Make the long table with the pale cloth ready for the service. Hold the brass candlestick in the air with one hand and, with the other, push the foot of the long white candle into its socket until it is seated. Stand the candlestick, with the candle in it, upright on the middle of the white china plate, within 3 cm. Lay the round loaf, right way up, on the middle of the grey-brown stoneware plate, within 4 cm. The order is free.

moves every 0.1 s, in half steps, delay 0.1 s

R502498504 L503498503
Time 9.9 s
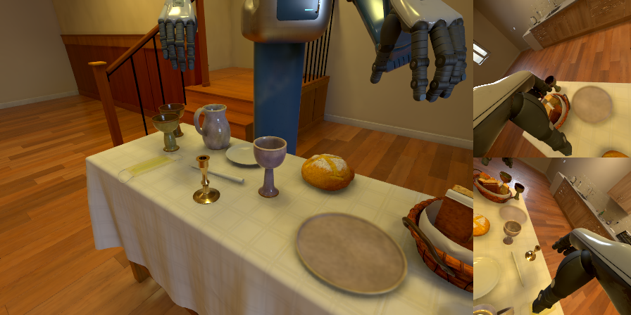C527 R462522476501600500510500400137t521485675i530648677m506649678r482650673l460647646e392399572 L587528396500600500491500600137t521515675i530352677m506351678r482350673l460353646e644522504

Rt500498500i500503499m500501500
Rt500488495i500514493m500508495r500504498l500501499
Rt499477488i500527482m500521486r500508494l499508495
Rt499470480i500531475m500533477r500526481l499516489
Rt502474479m500527477r500531477l497526478
Rt500486487i500510489m500514485r500525478l496525476
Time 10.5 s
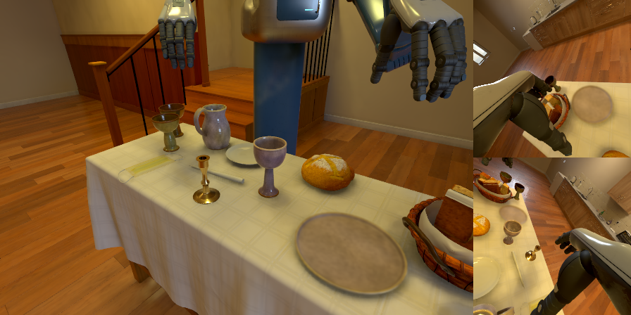C527 R462522476501600500510500400137t521460662i530677657m505676660r482667660l459657639e392399572 L587528396500600500491500600137t521515675i530352677m506351678r482350673l460353646e644522504

Rt500491491i500504493m500505492l497517482
Rt499498496i500502496r500504494
Rm500501499l499504494
hold
R507498498
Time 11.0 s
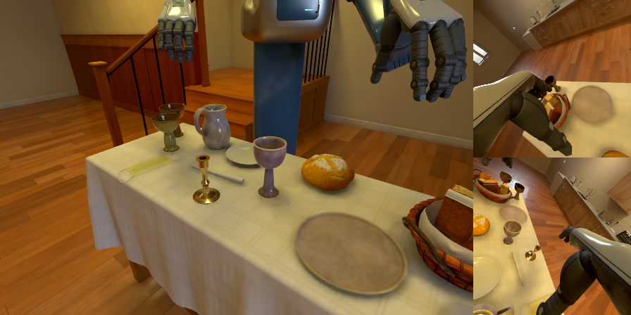C527 R462522476501600500510500400137t521448649i530684647m505685648r482686643l456679617e392399572 L587528396500600500491500600137t521515675i530352677m506351678r482350673l460353646e644522504

R514502493498500499500l500501499
R530508483497498497500l500500501
R546516473496496499500l500500501
R550522472496496499500
R546522476497498497500
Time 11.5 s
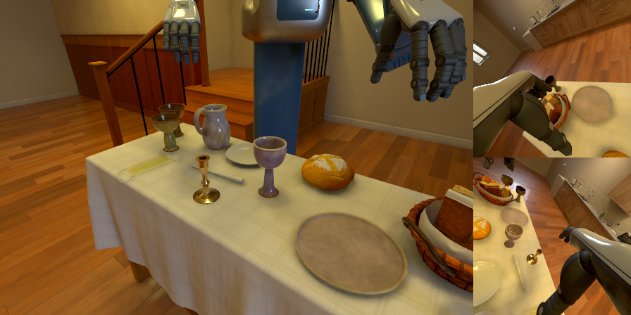C527 R470525471502600499512498401137t521448649i530684647m505685648r482686643l456679616e387415564 L587528396500600500491500600137t521515675i530352677m506351678r482350673l460353646e644522504

R542518481497498497500
R541516482e485616474
R540518484497496497500e491630482 L503496505
R539520485
R537518487e505658494
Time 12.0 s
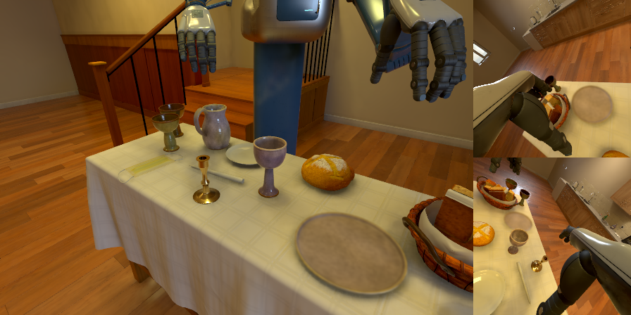C527 R481531465505600497514497401137t521448649i530684647m505685648r482686643l456679616e384448559 L587528396500600500491500600137t521515675i530352677m506351678r482350673l460353646e644522503

R536520488498496499500e516634487
R539518485e521612478
R540520487500496500500
R550522484500496500500
R564532480498494499500
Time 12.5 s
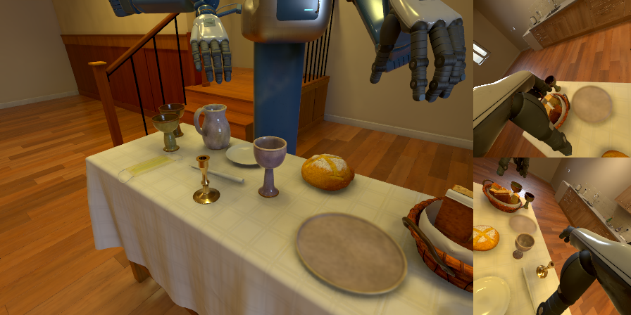C527 R490537460505600498517497401137t521448649i530684647m505685648r482686643l455679616e389478554 L587528396500600500491500600137t521515675i530352677m506351678r482350673l460353646e644522504

R573538475498492499500
R584542474500490500500
R594546475499490502500
R603550477499488502500
R605548478500486500500
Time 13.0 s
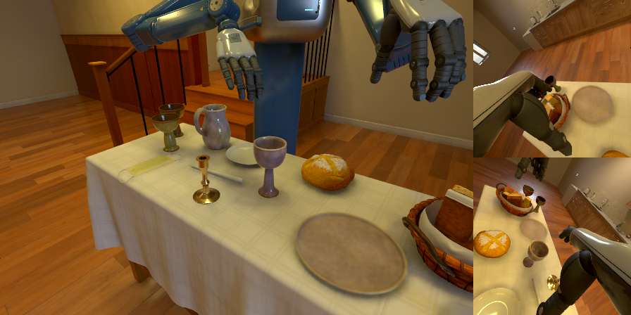C527 R512549453506600499525497403137t521448649i530684647m505685648r482686643l455679616e409510540 L587528396500600500491500600137t521515675i530352677m506351678r482350673l460353646e644522503

R605546481500486500500
R605544481499486502500e583560445
R608544484499484502500
R608542487499484502500
R611542489497484503500
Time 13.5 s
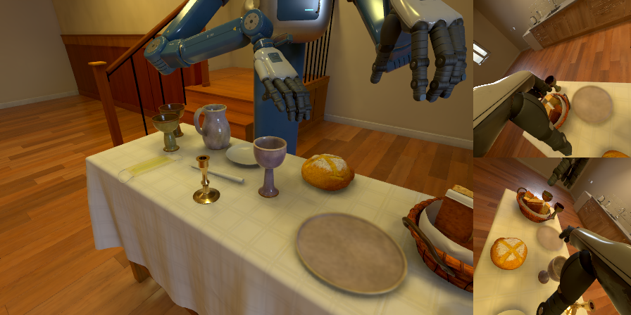C527 R541562448504600502539500408137t521448649i530684647m505685648r482686643l455679616e433526526 L587528396500600500491500600137t521515675i530352677m506351678r482350673l460353646e644522503

R613542491496482502500
R610542494496482502500
R603542496496482502500
R588542498497486500500e574528487
R568540500496490499500e559526495
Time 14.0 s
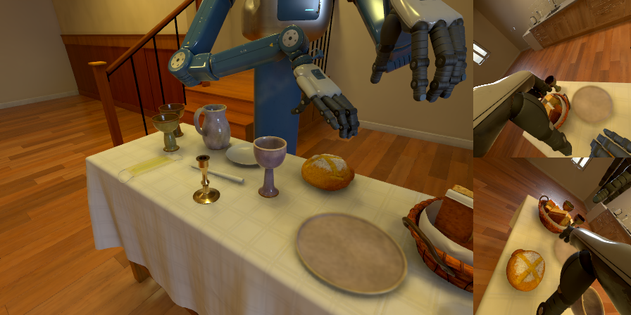C527 R568572446500600502553501415137t521448649i530684647m505685648r482686643l456679616e452534517 L587528396500600500491500600137t521515675i530352677m506351678r482350673l460353646e644522503

R543532502496494499500e534516500
R519522503496496499500e516508503
R504510501
hold
hold
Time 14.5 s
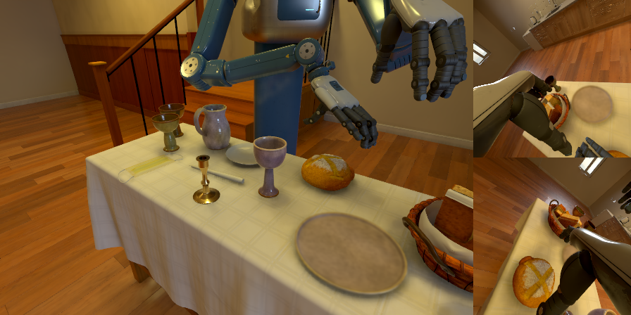C527 R579580445499600500558500419137t521448649i530684647m505685648r482686643l455679616e462538517 L587528396500600500491500600137t521515675i530352677m506351678r482350673l460353646e644522504

hold
hold
hold
hold
R499496504
hold
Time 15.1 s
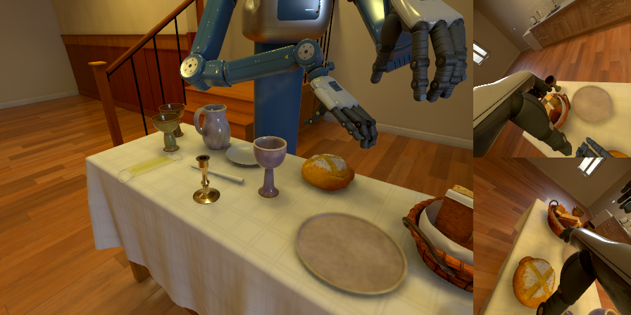C527 R579580445500600499558500418137t521448649i530684647m505685648r482686643l455679616e461538517 L587528396500600500491500600137t521515675i530352677m506351678r482350673l460353646e644522504

R500498503
hold
hold
R502510501t500503502i500497503m500497503r500497504l501498503
R501526498t500501501i500499500m500499500r500495506l502496505
R501550498501500498500t500503502i500498501m500499500
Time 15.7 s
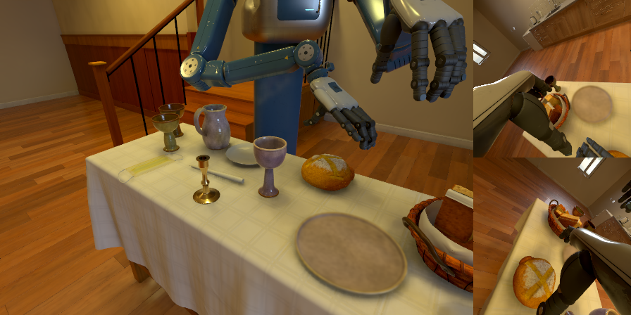C527 R579583445500600500558500418137t521449650i530683649m505683650r482683646l456678618e462538518 L587528396500600500491500600137t521515675i530352677m506351678r482350673l460353646e644522504

R501568498t500503502i500498503m500498503r500498501l500499501
R500578500500500500500t500501501i500501500m500500501r500499500l500500501
R499580502t500503502i500499501m500499501
R500578503t500501500i500498502m500498502r500500501
R500570503t500502501i500498501m500499501
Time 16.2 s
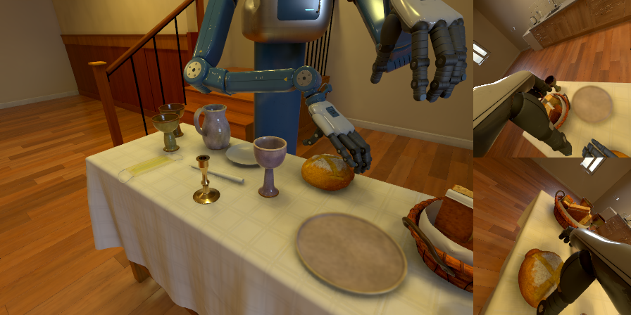C527 R579604445500600501558501419137t521453652i530681650m505682651r482681648l457674622e464543523 L587528396500600500491500600137t521515675i530352677m506351678r482350673l460353646e644522504

R500558503t500499500i500500501m500499501
R499544504t501499499i500499501m500499501e506506505
R499528502
R497516500
R502506501
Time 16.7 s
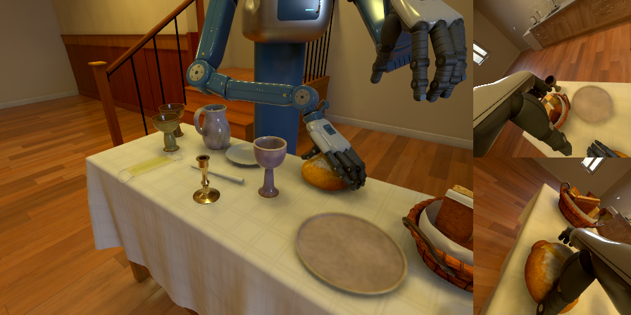C527 R579615445500600501558501419137t521452652i530680652m505681653r482681649l458674623e465544525 L587528396500600500491500600137t521515675i530352677m506351678r482350673l460353646e644522504

Rt500501500
hold
Rt500502502i500499502m500499502r500498502l501497503
Rt500505505i500496505m500495505r500494506l502494506
Rt500508509i500492508m500492508r500491508l502492508
Rt500511509i500490509m500490509r500489509l501493507
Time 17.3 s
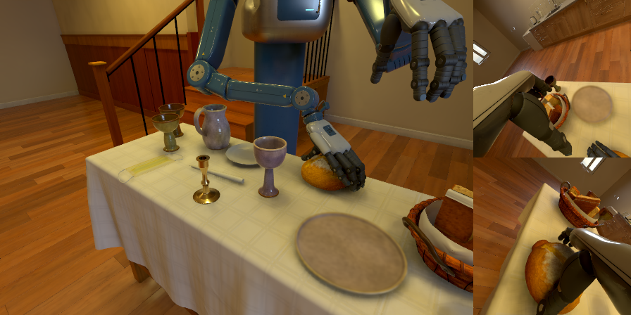C527 R579615445500600501558501418137t521453654i530678654m505679655r482679651l459669629e466545526 L587528396500600500491500600137t521515675i530352677m506351678r482350673l460353646e644522504

Rt500511507i500489509m500489509r500489509l500493506
Rt500511507i500489509m500489509r500489509l500494505
Rt500505505i500489509m500489509r500489508l500495504
Rt500494497i500489508m500489508r500494505l500495504
Rt500497498i500498500m500500499r500496503l500497502
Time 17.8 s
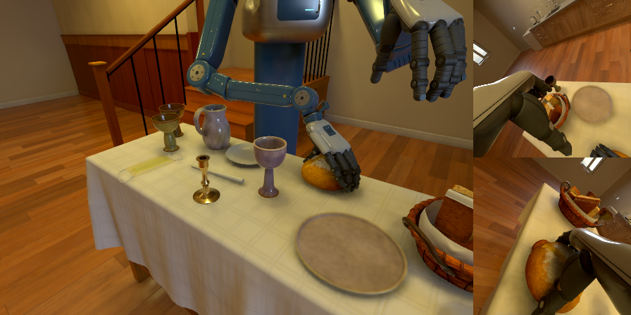C527 R579615445500600501558501418137t521466665i530662669m506662670r482661666l460657639e466545526 L587528396500600500491500600137t521515675i530352677m506351678r482350673l460353646e644522503

Rt500496497i500496501m500498500r500499500
Rt500504501i500497501m500498501r500497502l500498501
Rt500507503i500497502
Rt499510506i500498502m500497502
Rt500511507
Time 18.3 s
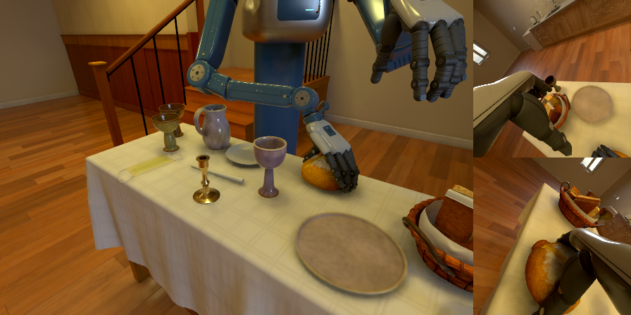C527 R579615445500600500558500418137t522466664i530655673m506656674r482656670l460652642e466545526 L587528396500600500491500600137t521515675i530352677m506351678r482350673l460353646e644522503

Rt500511507
Rt500502500i500496501m500498501r500496502l500497502
Rt500506501i500492503m500495502r500493503l500494504
Rt501508502i500491504m500494503r500491502l500493505
hold
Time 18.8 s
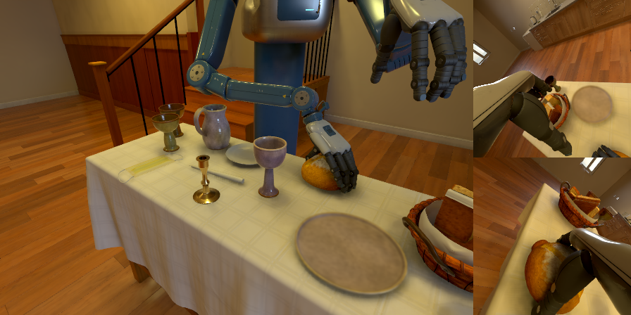C527 R579615445500600500558500418137t521476670i530652675m506652676r483651672l460648645e465545526 L587528396500600500491500600137t521515675i530352677m506351678r482350673l460353646e644522503

Rt500506501i500494502
R499500504t500505501i500493502m500496501r500498500l500499501
R499494504i500494502r500498500
R500484503
R502470501
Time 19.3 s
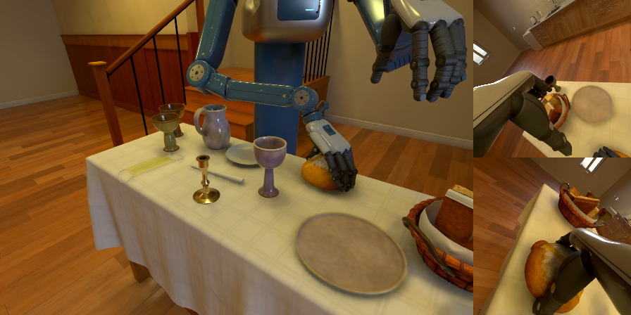C527 R579614445500600500558500418137t522483672i530648677m506647678r483646672l460643648e465544526 L587528396500600500491500600137t521515675i530352677m506351678r482350673l460353646e644522504

R502456501t500503501i500495502m500499500r500498500
R502448501t500505502i500494502m500497500r500497500l500499501
R502448501
R500460500l500498501
R500474500t500505502m500498500r500498501
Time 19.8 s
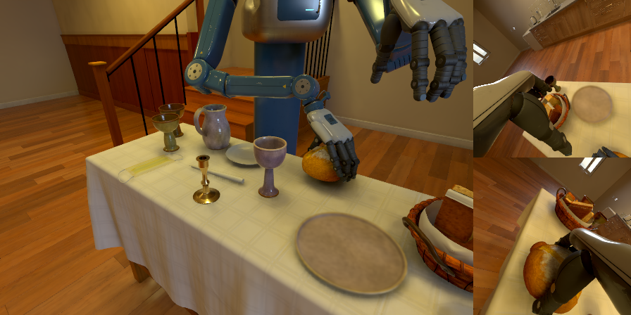C527 R579603445500600500558500418137t522484673i530645678m506645678r483644672l461641649e463543524 L587528396500600500491500600137t521515675i530352677m506351678r482350673l460353646e644522504

Ri500495501r500497501
R500494503m500498500l500501500
Rt499506502i500495501m500498500r500497500
Rt499506502m500497500r500497500l500499500
R500496500t499506502i500495501r500496500 Lt500499500i500501500m500502500r500502500l500501501
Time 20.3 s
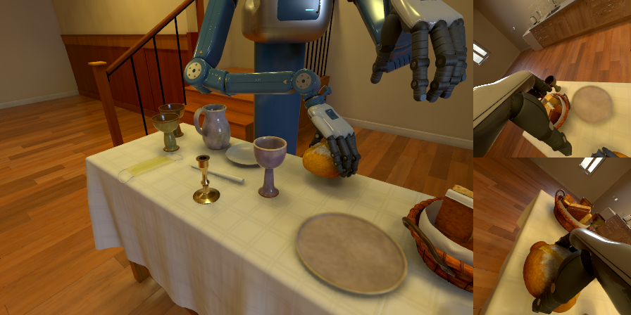C527 R579601445500600500558500418137t522485674i530643678m506644678r483642673l461640649e463542523 L587528396500600500491500600137t521515675i530352677m506351678r482350673l460353646e644522504

R496496492500502500500t500513505i500488501m500490500r500495500l500498501 L501496508t500495501i500505501m500505500r500505500l500504502e508494496
R494494479500504500500r500492500l500496502 L500496516500502500500t500492501i500508501m500508500r500508500l500506503e521492497
R488492458500508500500r500491500l500495503 L502496528500506500500t500490501i500509501m500510500r500510500l500507503e536492501
R482488440500510500500t499511503 L502496541500508500500t500490500i500510500m500511500r500511500e551490504
R476486422499514502500i500495500 L501496558499510502500t500490500i500510500m500511500r500511500e559492511
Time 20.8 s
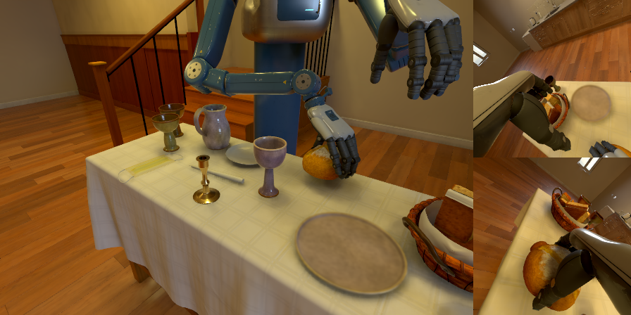C527 R577601438500600501554501416126t522489677i530635679m506636678r483636672l461635652e465541520 L587528400500600500494500600123t522505677i530362678m506361678r482360673l460361649e652521504

R474486410499516502500r500497501 L502496572502514501500t500490500i500510500m500511500r500511500l500503502e550504521
R470486402497518500500l500501500 L501496585502516501500t500489500i500510500m500511500r500510500l501505503e537516531
R469486400497518500500t499509502i500495501m500497500 L499496591502516501500t500489500i500511500m500511500r500510500l501508504e533522536
R473488401497518500500r500499500 L499496594503518500500t500489500i500511500m500511500r500510500l501505502
R479492401497516500500 L499498594504518501500t500489500i500510500m500510500r500511500l500505502
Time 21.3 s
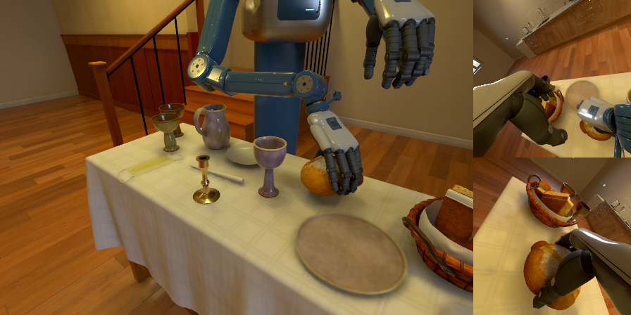C527 R570599412500600502541502409123t522491677i530635678m506635678r483635673l461633653e472536509 L587527421500600498507502600088t522489677i530379678m506379678r482378673l461368653e664526514

R482500401496516502500l500499500e548474452 L501506592504518501500t500490500i500510500m500510500r500511500l500507502
R486502399494518500500e557472448 L502512588504518501500t500490500i500511500m500511500r500511500l500510501
R492504399494518500500e565470451 L500524581503518500500t500491500i500511500m500511500r500511500l500510500
R493506403494516500500e572466449 L501536577503518500500t500491500i500506500m500505500r500505500l500509500
R494510414494514500500 L499548572503518500500t500493500i500505500m500505500r500505500l500509500
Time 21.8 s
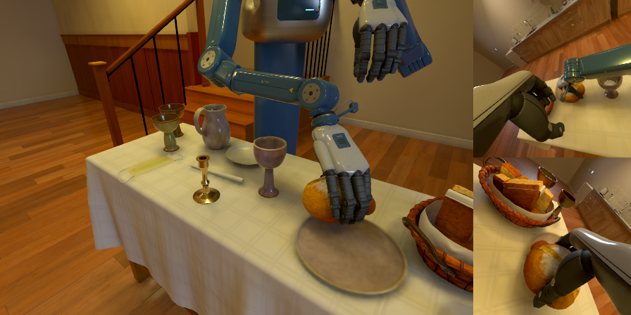C527 R567600387500600502528502404122t522492677i530634678m506635678r483636673l461632653e484530498 L587530442500600498522502597059t522474677i530395678m506394678r482393673l461380655e672531524

R494516427494512500500 L500556565503518500500t500500499m500502500r500503500l500510500
R498522446493508502500 L499558560503516500500t500492498i500509498m500505499r500503500l500511500
R500526463493506502500 L499554554503514500500t500499500i500501500m500501500l500499500
R501528480 L499546544502512501500t500498500i500502500m500501500l500499500
R502524491 L498534533502508501500t500492499i500503500m500503500l500502500
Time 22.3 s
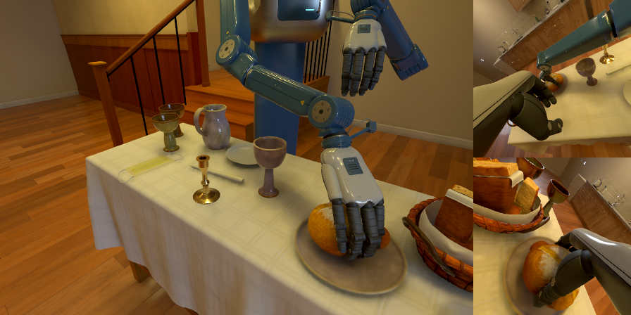C527 R566608367500600502518502402121t522492678i530634678m506635678r482636673l461632653e503520488 L586546460500600499538501592044t522466676i530402678m506400678r482399673l461392655e682537543

R501516498 L498522521502506501500t500501501i500498500m499500500l500504500
R501510498i500496500m500498500r500499500l500498501 L498512514m500499500l500504500
Rt500498499i500506498m500507498r500507498l500507497 L499504507
Rt497485494i500520493m500517495r500520494l500520490
Rt499476488i500525490m500531488r500528490l500526485
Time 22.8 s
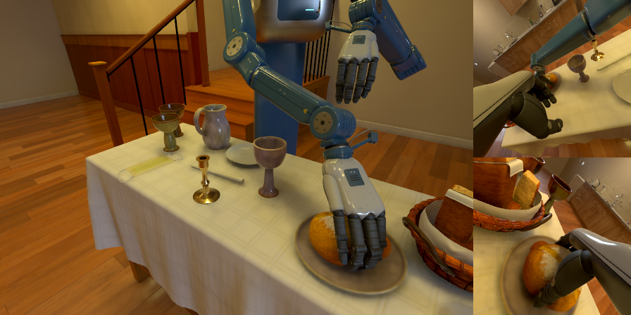C527 R567612366500600501518501402129t522488676i530638677m506639677r482641671l461636651e506520488 L586551464500600500542500591046t521467677i530400678m506400678r482399673l461396655e683538547

Rt501479488i500527487m500526489r500520492l499525483
Rt503486491i500516492r500513493
Rt500496496r500506496l500506495
Rt499499499l500502498
hold
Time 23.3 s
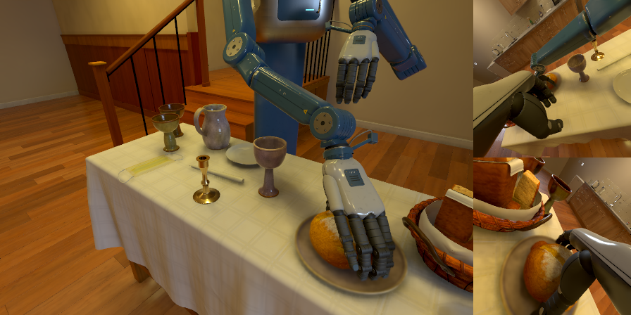C527 R567612366500600500518500402137t522465664i530668664m506669665r482668660l460664633e506520488 L586551464500600500542500591046t521467677i530400678m506400678r482399673l461396655e683538547

hold
hold
hold
R496496505 L496496505
hold
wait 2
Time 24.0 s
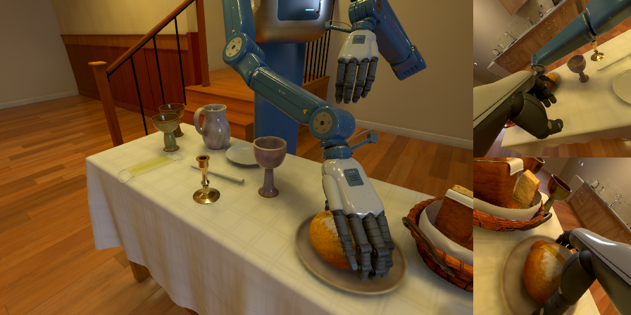C527 R567612366500600500518500402137t521465663i530668664m506669665r482669660l461663634e505520488 L586551464500600500542500591046t521467677i530400678m506400678r482399673l461396655e683538547

R499482504 L492502504
R499466504 L482506509
R497442503 L465512517498502499500
R493424505t500502501i500498502m500498502r500499501l499497503 L447516523
R478412510503498497500t500506503i500495504m500495504r500496504l499493505e452488491 L426524529500504500500
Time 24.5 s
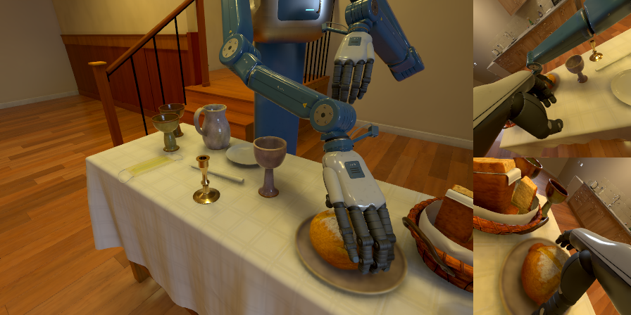C527 R567603366500600499518499402137t521465663i530668664m506669665r482669660l461663634e499521489 L581553466500600500542500591046t521467677i530400678m506400678r482399673l461396655e678541546

R460416519505496491500t500509505i500491506m500491506r500492506l500491507 L413530534500504500500
R433434527508492488500t500510507i500490507m500490507r500490507l500491506 L404534536497504500500
R411454537511490483500t500507505i500489507m500489507r500489507l500493505 L401536534497504500500
R393470543512488479500i500489507m500489507r500489507l499494504 L400536525
R385480547511486478500t500505502i500489505m500489504r500489505l499495503 L401536518499504502500e430518490
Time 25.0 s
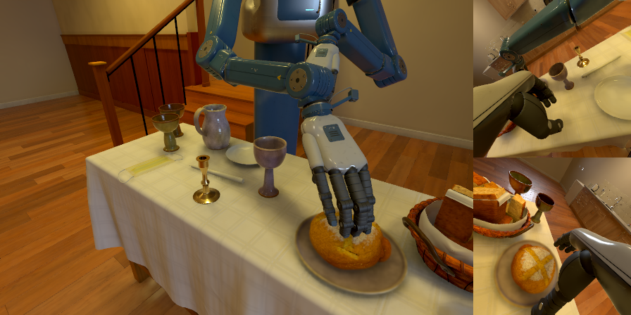C527 R551586373509600503524501403137t521476671i530655674m506655675r482656669l461647646e473523495 L557562474500600499545501589046t521467677i530400678m506400678r482399673l461396655e659549546

R381484548511488478500t500507504i500489503m500489502r500489502l500493504 L402538511e431514486
R382482550514488478500t500509505i500490502m500489501r500489501l500492504 L404538502499504502500
R382482550514488478500t500510504i500492501m500489501r500489500l501491504 L403536497497504503500
R382480550512488476500t500511502i500492500m500489500r500489500l500492504 L403536494497504503500
R382482550512486476500t500509501i500491500m500489500r500490500l500492503 L404536492497504503500
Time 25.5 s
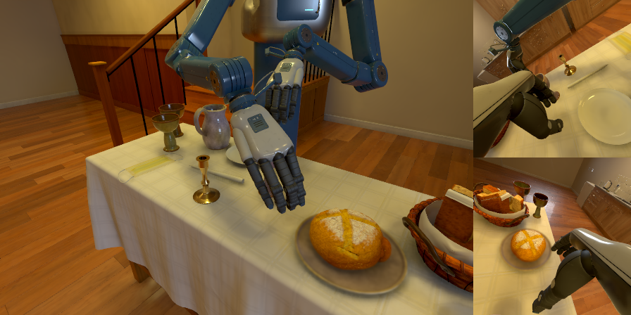C527 R520581386527595513536503407129t521488676i530638678m506637678r482638673l461635652e445522508 L529573474500600499548501588046t521467677i530400678m506400678r482399673l461396655e638552543

R382480550512486476500t500509500i500490500m500490500r500490500l500492503 L405536488497504503500
R382482550512488476500t500509500i500490500m500490500r500490500l500492501 L407534479495504503500e430492480
R382484550512488479500t500510500i500490500m500489500r500489500l500492500 L410534471e434484470
R383482548512488479500t500511500i500490500m500489500r500489500l500491499 L410534464496504505500e447466439
R386482548511488478500t500510500i500490500m500489500r500489500l500491500 L413534458e458446410
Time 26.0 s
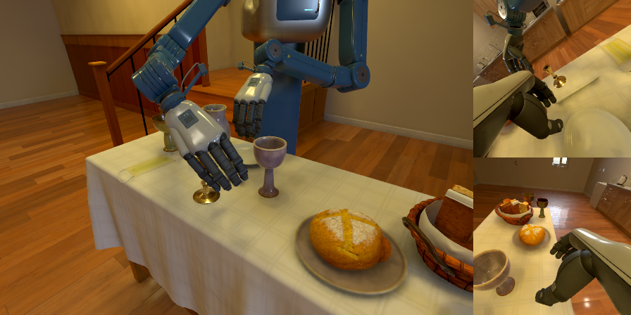C527 R488576399542587525548502412096t521504677i530622678m506620678r482621673l461619655e430518518 L502583468500600498551502586046t521467677i530400678m506400678r482399673l461396655e619548534

R392486547511488478500t500510500i500489500m500495500r500490500l500496500 L419534453496502505500e462432400
R399490548511488481500t500510500i500496500m500495500r500495500l500497500 L427534454498502506500e458428407
R423496545510490485500t500510500i500496500m500496500r500497500 L443530462498502506500e462434424
R446502539508492488500t500503500i500499500m500499500 L458524472498502506500e470444443
R474506528506494492500t500505499i500493499m500497499 L477518483e478462463
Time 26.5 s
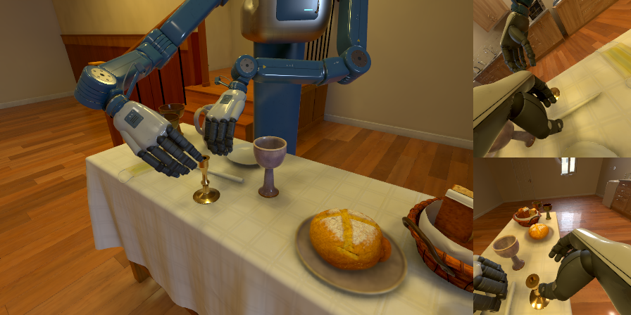C527 R463574411554576536556499417070t521519677i530611678m506610678r483610673l461612655e425515520 L482594457500600497554503584046t522467677i530400678m506400678r482399673l461396655e608530511

R493506518t500501500i500498500m500499500r500499500 L492512491e488478480
R502504510t500504500i500499500 L500504497
R502500507502498501500t500506500i500498500m500499500 L503498500
Rt501515498i500493499m500496499
Rt500501500i500501500m500499500
